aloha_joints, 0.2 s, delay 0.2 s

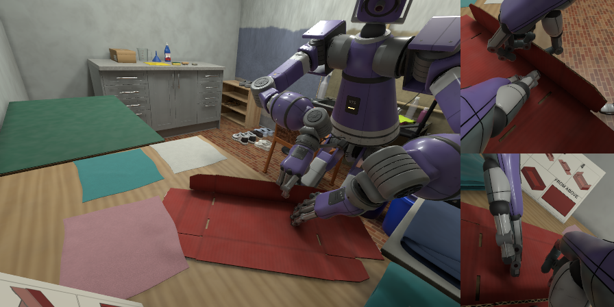R joints 83 9 -89 94 15 -74 76, 499 121 42, 13 3 -99, 95 27 14, 30, tips 15 16 107, 16 78 107, 6 44 74, -10 40 66. L joints 73 44 -52 73 85 -87 -36, 472 250 35, -46 16 -88, -39 85 36, 29, tips 56 -104 75, 27 -144 97, 6 -151 104, -17 -144 99. Torso joints 444. Base. Camera 935 393 406, -54 -70 -46, -81 57 8
[1.282, 0.764, -0.910, 1.280, 1.484, -1.526, -0.630, 0.30, 0.056, -0.104, 0.075, 0.027, -0.144, 0.097, 0.006, -0.151, 0.104, -0.017, -0.144, 0.099, 1.449, 0.154, -1.550, 1.633, 0.268, -1.299, 1.323, 0.31, 0.015, 0.016, 0.107, 0.016, 0.078, 0.107, 0.006, 0.044, 0.074, -0.010, 0.040, 0.066, 0.444, 0.000, 0.000, 0.000]

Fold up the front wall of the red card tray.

[1.294, 0.743, -0.936, 1.250, 1.468, -1.559, -0.631, 0.27, 0.056, -0.104, 0.075, 0.027, -0.143, 0.097, 0.006, -0.147, 0.109, -0.017, -0.138, 0.105, 1.458, 0.107, -1.534, 1.553, 0.284, -1.269, 1.300, 0.28, 0.016, 0.018, 0.105, 0.016, 0.078, 0.107, 0.006, 0.044, 0.074, -0.010, 0.040, 0.066, 0.443, 0.000, 0.000, 0.000]
